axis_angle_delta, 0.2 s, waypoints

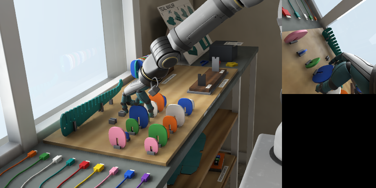R 492 -4 63, 0 -26 -97, 100 -1 0, 45, tips 13 0 104, 12 78 105, 5 37 62. Base. Camera 52 847 457, 42 -84 -34, -90 -43 -6

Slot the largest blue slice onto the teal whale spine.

position: 0.0 0.0 -0.1; rotation: 0.50 -0.04 0.87 0.6; gripper: 3.8; thumb: 0.0 0.6 0.0; index: 0.0 -0.5 0.0; middle: 0.0 0.0 0.1
base: 0.0 0.1 0.0
